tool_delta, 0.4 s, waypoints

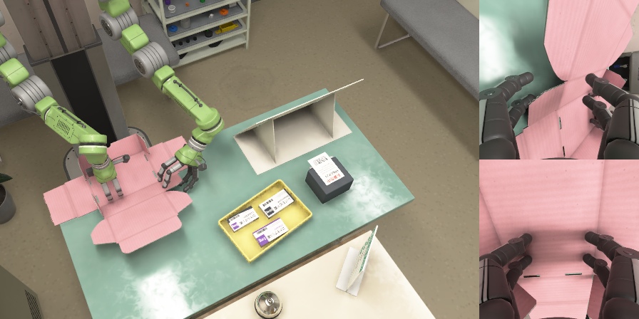R -412 1398 764, 0 100 0, 44 0 -90, 73, tips 18 -45 146, 18 44 147, -18 45 147, -18 -51 147. L -188 1362 752, -49 67 -55, -69 -69 -22, 73, tips 19 44 147, 18 -44 147, -18 -44 147, -18 45 147. Base. Camera 2266, 2 85 53, 100 -3 0

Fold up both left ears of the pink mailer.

R498493516504499499484t500499500i500484500m500496501r500517500 L482537488500500500501t500500500m500500500r500500500 B500500500
